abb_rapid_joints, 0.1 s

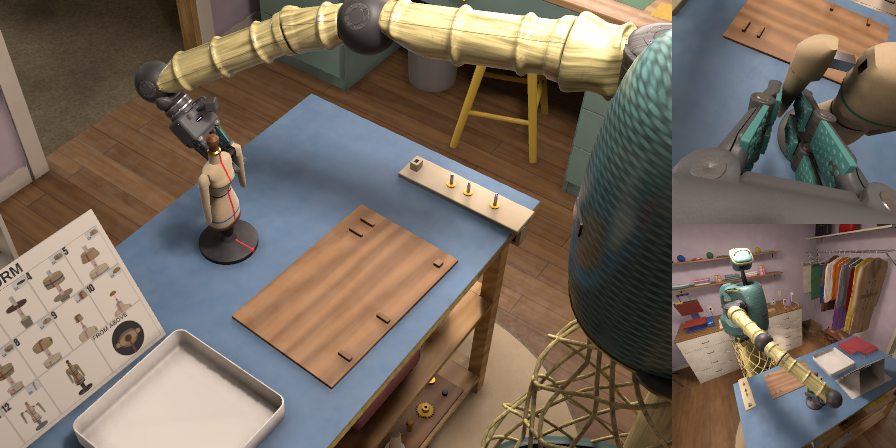R joints 85 25 44 32 147 108 -155, 814 -402 170, -67 28 -69, 45 89 -7, 15. Torso joints 824. Base. Camera 445 940 1400, 8 -69 -72, -100 -9 -2
MoveAbsJ [85.4,25.2,44.0,31.6,146.9,107.9,-155.0], vmax, fine, tool0;
g_MoveTo 15.3;
Set_torso [824.0];
Set_base [0.0,0.0,0.0];

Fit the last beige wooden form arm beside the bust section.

MoveAbsJ [85.0,24.6,44.1,30.8,147.0,108.4,-154.8], vmax, fine, tool0;
g_MoveTo 7.7;
